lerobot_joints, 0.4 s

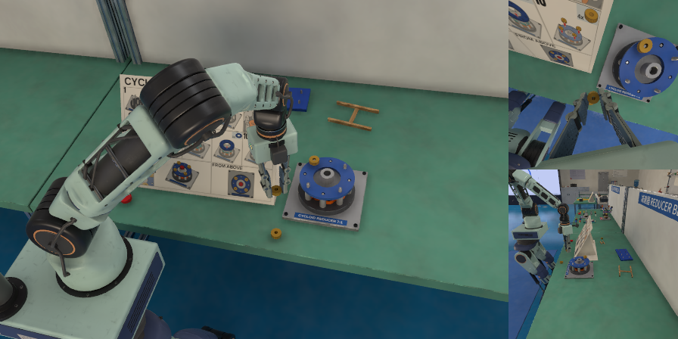R joints 87 42 59 116 -48 50 -34, 354 -281 119, 0 0 -100, 54 -84 0, 24. Torso joints 375. Base. Camera -388 -499 1024, 64 23 -74, 25 -96 -8
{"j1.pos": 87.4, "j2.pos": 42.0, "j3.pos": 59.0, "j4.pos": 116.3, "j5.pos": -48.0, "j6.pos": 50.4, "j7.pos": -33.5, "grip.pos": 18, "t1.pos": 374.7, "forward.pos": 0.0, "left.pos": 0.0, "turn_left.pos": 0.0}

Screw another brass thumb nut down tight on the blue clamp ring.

{"j1.pos": 89.7, "j2.pos": 52.1, "j3.pos": 64.3, "j4.pos": 102.7, "j5.pos": -53.7, "j6.pos": 62.4, "j7.pos": -72.1, "grip.pos": 11, "t1.pos": 374.9, "forward.pos": 0.0, "left.pos": -0.2, "turn_left.pos": 0.0}
